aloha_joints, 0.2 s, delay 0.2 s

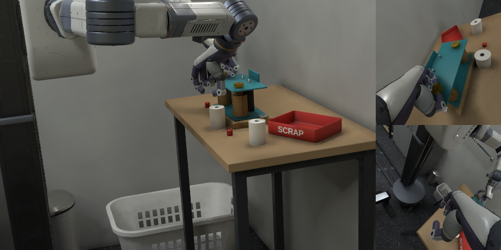R joints 107 83 -113 108 -53 85 87, 373 -359 178, 0 0 -100, -40 92 0, 21, tips 16 21 107, 17 72 107, 6 44 74, -10 40 66, -21 39 59. L joints 109 38 -130 108 67 -28 45, 547 106 115, -1 0 -100, -76 65 1, 12, tips 17 -28 106, 18 -65 108, 7 -45 63, -10 -43 56, -22 -42 51. Torso joints 697. Base. Camera -4 -1795 540, 21 94 -28, 97 -24 -8
[1.895, 0.660, -2.269, 1.888, 1.170, -0.485, 0.792, 0.13, 0.017, -0.028, 0.106, 0.018, -0.065, 0.108, 0.007, -0.045, 0.063, -0.010, -0.043, 0.056, -0.022, -0.042, 0.051, 1.864, 1.450, -1.964, 1.877, -0.920, 1.478, 1.518, 0.22, 0.016, 0.021, 0.107, 0.017, 0.072, 0.107, 0.006, 0.044, 0.074, -0.010, 0.040, 0.066, -0.021, 0.039, 0.059, 0.697, 0.000, 0.000, 0.000]

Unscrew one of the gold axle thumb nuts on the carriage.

[1.684, 0.638, -1.986, 1.980, 0.823, -1.113, 1.563, 0.00, 0.018, -0.036, 0.103, 0.019, -0.055, 0.103, 0.007, -0.044, 0.063, -0.010, -0.043, 0.056, -0.021, -0.041, 0.052, 1.862, 1.451, -1.966, 1.876, -0.921, 1.477, 1.513, 0.23, 0.016, 0.021, 0.107, 0.016, 0.072, 0.107, 0.006, 0.044, 0.074, -0.010, 0.040, 0.066, -0.021, 0.039, 0.059, 0.698, 0.000, 0.000, 0.000]
